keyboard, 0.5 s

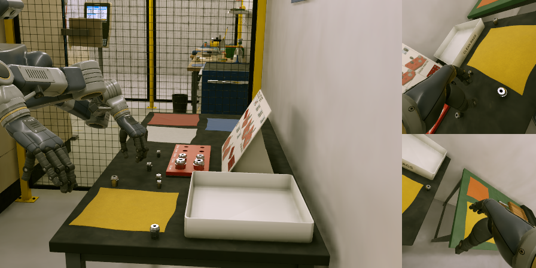R -315 341 828, 0 100 0, 94 0 -34, 96, tips 15 -12 123, 21 106 124, 4 106 125, -13 107 122, -28 104 102. L -220 461 1341, 1 100 0, -83 1 55, 42, tips 15 -18 124, 23 -75 126, 7 -75 126, -10 -40 66, -21 -39 60. Base. Camera 554, 1 27 96, 100 -2 0

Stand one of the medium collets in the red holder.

L> a51 f23 s37 e1 x1
